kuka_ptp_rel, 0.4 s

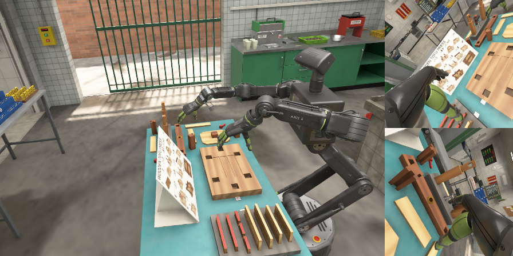R joints 78 31 -67 68 49 -61 2, 705 -224 124, 26 -30 -92, 88 47 9, 96, tips 15 -12 123, 24 105 124, 6 106 125, -10 40 67, -21 39 60. L joints -19 118 34 91 119 -64 -4, 481 381 314, 0 0 -100, -94 34 0, 96, tips 15 12 123, 21 -106 124, 4 -106 125, -13 -107 122, -28 -104 102. Torso joints 343. Base. Camera 612 1253 903, 4 -87 -49, -100 -1 -6

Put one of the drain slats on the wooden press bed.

R: PTP_REL {A1 -0.76, A2 -0.56, A3 2.13, A4 -3.41, A5 6.38, A6 -4.10, A7 12.50}
L: PTP_REL {A1 -0.01, A2 -0.04, A3 -0.02, A4 0.06, A5 -0.04, A6 0.05, A7 0.02}
